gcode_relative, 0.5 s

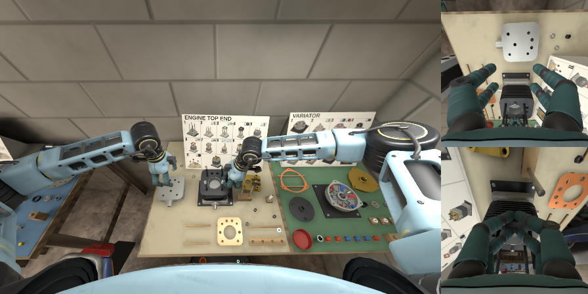R 402 -36 947, -1 28 -96, -100 -8 -1, 0, tips 19 -6 130, 19 7 129, -19 11 132, -19 -11 132. L 399 206 1004, -1 0 -100, 100 -1 -1, 57, tips 19 37 131, 19 -37 131, -19 -37 131, -19 36 131. Base. Head 0 52. Camera 130 1 1526, 62 0 -79, 0 -100 0

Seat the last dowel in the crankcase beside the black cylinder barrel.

T1 G91 G1 X-0.1 Y-0.2 Z-0.8
T1 M100 (thumb) 0.0 -2.7 0.3
T1 M100 (index) 0.0 3.0 0.6
T1 M100 (middle) 0.0 3.0 0.9
T1 M100 (ring) 0.0 -1.3 0.3
T2 G91 G1 X0.0 Y0.0 Z0.0 A0.0 B0.0 C0.0 S57.4
